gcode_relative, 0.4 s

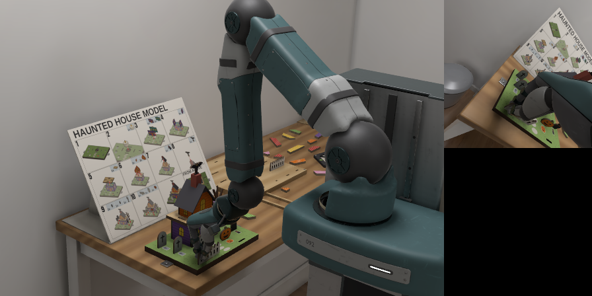R -5 -394 842, -7 -6 -100, -12 -99 7, 0, tips 15 38 125, 21 51 126, 4 54 125. Base. Camera 1074 470 1620, -75 -56 -35, -61 79 3

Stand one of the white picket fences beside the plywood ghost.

G91 G1 X-0.1 Y-0.2 Z-3.2
